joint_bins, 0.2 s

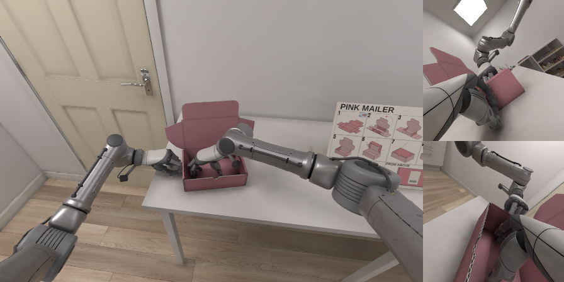R joints 62 21 -69 81 84 -51 -31, 620 102 17, 0 4 -100, -4 100 4, 89, tips 9 -11 132, 19 100 137, 5 88 133, -12 72 127. L joints 23 31 -5 80 104 -76 -75, 623 209 18, 12 -61 -78, -15 77 -62, 0, tips 19 -43 121, 23 -58 122, 7 -48 71, -11 -45 63. Torso joints 790. Base. Camera 138 13 645, 73 10 -67, 13 -99 0

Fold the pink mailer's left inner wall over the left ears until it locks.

128 128 128 128 128 128 128 255 128 128 128 129 129 128 128 128 129 128 132 127 128 128 128 128 128 128 128 0 129 127 128 128 130 128 128 128 129 128 128 129 128 128 128 128
